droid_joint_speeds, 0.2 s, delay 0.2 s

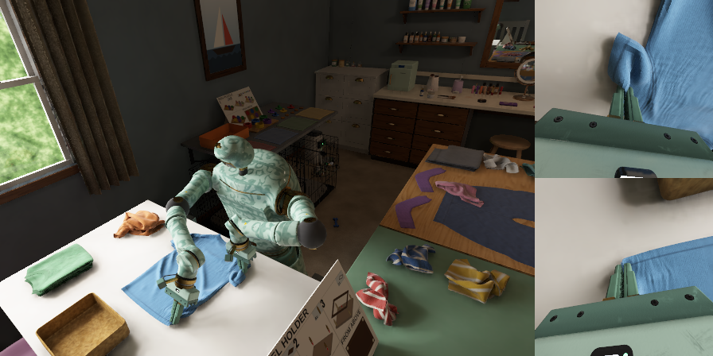R joints 115 -16 -101 49 96 -85 94, 697 114 17, 53 -1 -85, 0 -100 1, 3. L joints 135 44 -111 138 128 -90 115, 398 160 15, 0 0 -100, 0 -100 0, 4. Torso joints 136. Base. Camera 1036 811 920, -69 -54 -49, -59 80 -6

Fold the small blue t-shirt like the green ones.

[0.05, -0.05, 0.09, -0.17, 0.06, -0.07, -0.13, 0.98, 0.22, 0.01, 0.08, 0.00, 0.32, -0.08, -0.02, 0.97, 0.001, 0.000, 0.000, 0.00]
